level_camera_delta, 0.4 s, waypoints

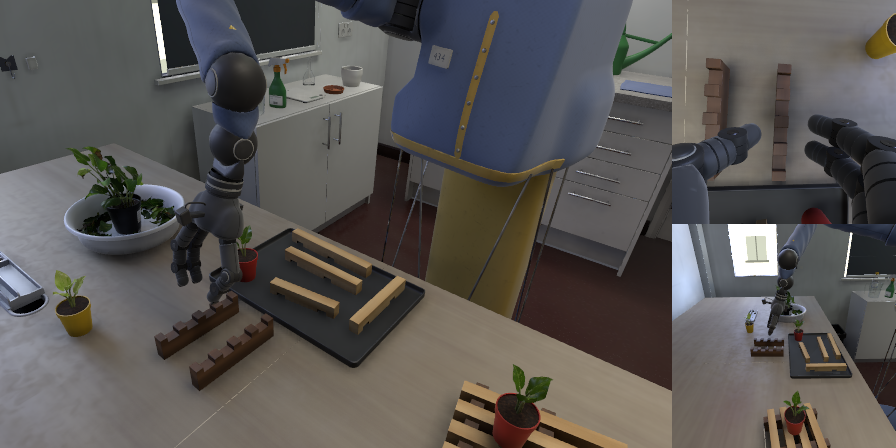R -220 516 648, -25 95 -20, -77 -7 64, 47, tips 0 -35 176, 15 34 178, -15 34 178. Camera 626, 2 51 86, 100 -4 0

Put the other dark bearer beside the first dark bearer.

R533432533496528484504t500498500i500503500m500503500
